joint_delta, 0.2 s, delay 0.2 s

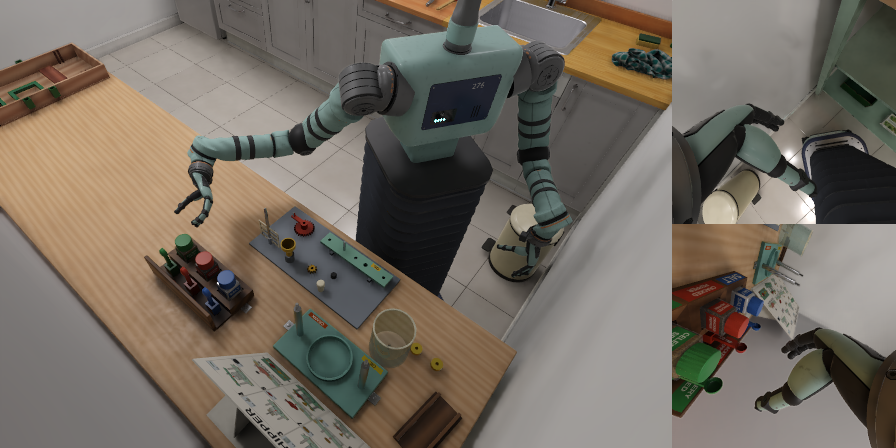R joints -29 20 83 84 132 -86 -121, 50 -716 1064, 58 -74 -33, 81 56 16, 70, tips 13 -2 104, 18 80 105, 3 81 105. L joints 4 19 -22 106 65 -118 101, 307 154 879, -47 -43 -77, -70 -35 63, 81, tips 13 10 103, 18 -89 104, 3 -90 105. Torso joints 408. Base. Camera 813 -553 1896, -60 19 -78, 28 96 2

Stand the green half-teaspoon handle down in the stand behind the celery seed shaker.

R477453507595508514535501t500500500i500500500m500500500 Lt500500500i500500500m500500500 B500500500
